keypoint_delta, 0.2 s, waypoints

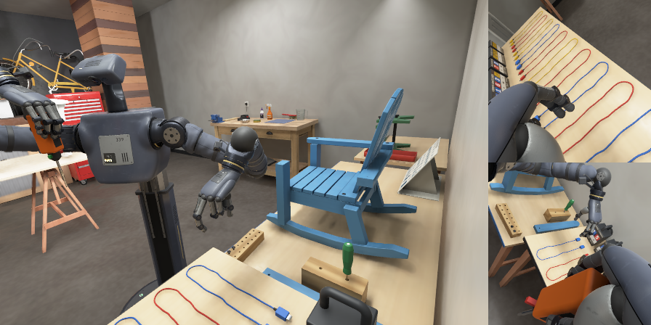R -549 81 650, 0 100 0, 100 0 -6, 37, tips 20 20 124, 20 71 125, 3 73 126, -13 62 121, -28 67 109. L -98 326 559, -1 100 -1, 74 1 67, 73, tips 15 -3 125, 24 -91 126, 7 -91 126, -10 -40 65, -21 -39 60. Base. Camera 664, -2 30 95, 100 7 0

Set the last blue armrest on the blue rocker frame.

R500499501514499498484499500t499530491i500485496m501487495r500498500l500500500 L544529524503500507500501497t500501500i500500500m500500500l501500500 B500500500
